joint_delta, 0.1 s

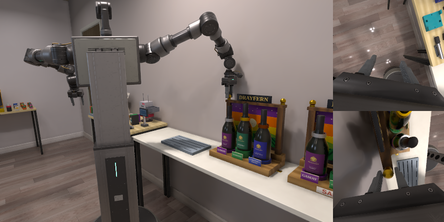R joints 52 132 -103 96 -46 20 29, -32 -743 369, 0 0 -100, -50 87 0, 34. L joints 96 46 -117 118 -59 -25 -27, 514 296 308, 34 -3 -94, -9 -100 0, 66. Torso joints 910. Base. Camera -1237 -75 542, 96 -20 -19, -21 -98 -4

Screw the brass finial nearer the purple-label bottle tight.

R464498487509554507266500 B500500500
